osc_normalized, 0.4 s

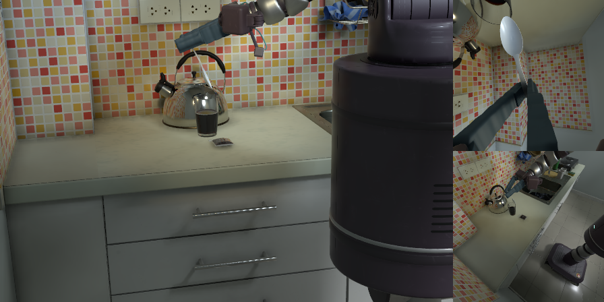R 737 285 1102, 24 90 -36, -97 23 -9, 5. Camera -996 529 1340, 94 -19 -29, -21 -98 -3

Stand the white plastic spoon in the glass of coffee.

[0.277, -0.112, -0.015, 0.230, 0.151, -0.207, 1.00]
